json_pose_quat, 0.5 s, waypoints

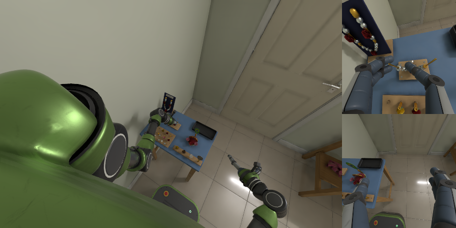R 465 -189 275, 76 11 -64, 14 -99 0, 126, tips 0 -75 146, 12 74 147, -12 74 147. L 597 350 100, 64 16 -75, -12 -94 -30, 24, tips 0 21 145, 12 -19 147, -12 -21 147. Base. Head 32 56. Camera 93 39 1024, 47 30 -83, 54 -84 0
{"right": {"position": [0.465, -0.189, 0.275], "rotation": [0.030, -0.904, -0.066, -0.421], "gripper": 0.126, "thumb": [0.000, -0.075, 0.146], "index": [0.012, 0.074, 0.147], "middle": [-0.012, 0.074, 0.147]}, "left": {"position": [0.597, 0.350, 0.100], "rotation": [0.125, -0.929, 0.111, -0.330], "gripper": 0.024, "thumb": [0.000, 0.021, 0.145], "index": [0.012, -0.019, 0.147], "middle": [-0.012, -0.021, 0.147]}, "base": [0.000, 0.000, 0.000], "head": [0.567, 0.972]}

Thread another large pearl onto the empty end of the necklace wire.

{"left": {"position": [0.597, 0.350, 0.116], "gripper": 0.023, "thumb": [0.000, 0.021, 0.144], "index": [0.012, -0.020, 0.146], "middle": [-0.012, -0.020, 0.146]}, "head": [0.566, 0.972]}
